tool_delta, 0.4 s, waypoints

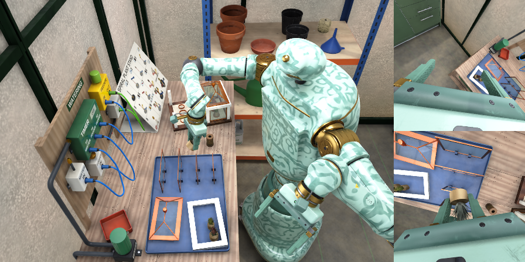R -66 956 878, -14 99 -7, -43 1 90, 40. L 164 792 404, -56 77 -30, -58 -11 81, 110. Base. Camera 1154, -4 71 70, 100 5 0

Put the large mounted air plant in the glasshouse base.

R467604495498476545496 L500500500 B500500500
